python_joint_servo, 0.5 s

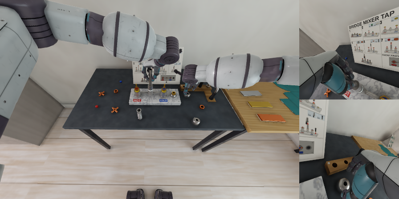R joints 118 47 -118 106 49 -82 121, 740 -293 851, 1 -1 -100, 63 -77 2, 60, tips 21 18 153, 34 98 154, 9 99 155. L joints 127 19 -111 102 70 -97 133, 720 -2 981, 0 0 -100, -65 -76 0, 5, tips 21 -46 153, 34 -68 153, 8 -76 154. Torso joints 457. Base. Head 1 52. Camera 204 0 1408, 62 1 -78, 2 -100 0
right.servo_j([2.066, 0.823, -2.051, 1.855, 0.852, -1.433, 2.112])
right.gripper.move(0.060)
right.move_thumb(0.021, 0.018, 0.153)
right.move_index(0.034, 0.098, 0.154)
right.move_middle(0.009, 0.099, 0.155)
left.servo_j([2.218, 0.325, -1.930, 1.786, 1.223, -1.686, 2.322])
left.gripper.move(0.005)
left.move_thumb(0.021, -0.046, 0.153)
left.move_index(0.034, -0.068, 0.153)
left.move_middle(0.008, -0.076, 0.154)
torso.move(0.457)
base.move(0.000, 0.000, 0.000)
head.move(0.017, 0.901)

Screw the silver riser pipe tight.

right.servo_j([2.068, 0.825, -2.050, 1.854, 0.853, -1.432, 2.109])
right.move_middle(0.009, 0.098, 0.155)
left.servo_j([2.282, 0.564, -2.010, 1.963, 0.981, -1.013, 1.429])
left.gripper.move(0.000)
left.move_thumb(0.025, -0.075, 0.141)
left.move_index(0.031, -0.057, 0.150)
left.move_middle(0.008, -0.062, 0.148)
torso.move(0.455)
